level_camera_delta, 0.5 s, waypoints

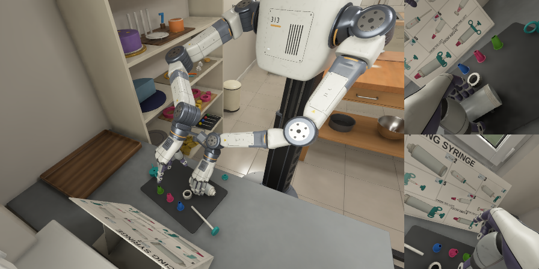R -146 569 484, 0 100 -1, -77 0 -64, 70, tips 15 -11 123, 16 105 124, 6 44 79, -10 40 66, -22 39 60. L -55 755 561, 0 100 0, 64 0 77, 58, tips 15 -10 125, 21 -83 125, 4 -83 126, -12 -84 121, -28 -86 109. Camera 787, -4 64 77, 100 6 0

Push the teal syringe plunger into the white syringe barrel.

R500500500500500500480t500515500i500490502m500500495l500500500 L500500500500500500490t500495500i500505500m500505500r500505500l500505500
